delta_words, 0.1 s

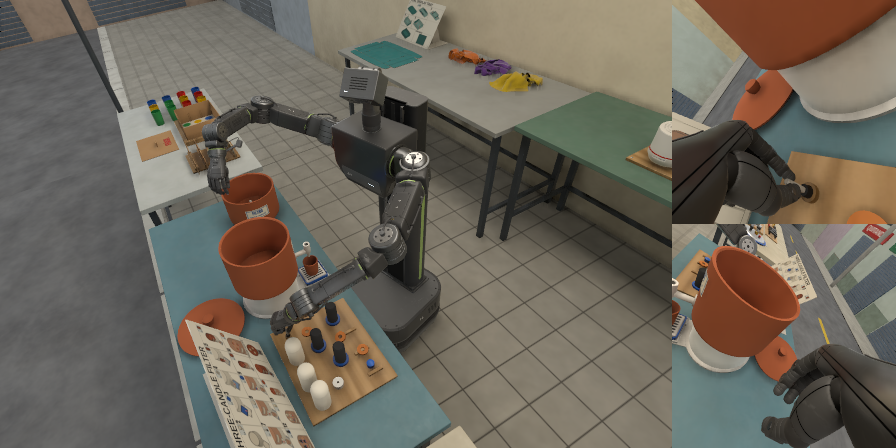R -492 822 1168, 0 100 1, -3 1 -100, 23, tips 13 22 105, 18 57 105, 3 57 105, -10 57 103, -23 59 92. L -282 1085 730, 0 100 0, 98 0 -21, 0, tips 12 -31 104, 13 -46 106, 6 -36 60, -8 -34 53, -18 -33 48. Base. Camera 1858, -7 66 75, 99 11 0

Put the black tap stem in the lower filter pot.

R right 0 open 1t500499500i500501500m500500500l500500500 L right 1 up 20 away 1t500497499i501502500m500500500r500500500l500500500 B500500500
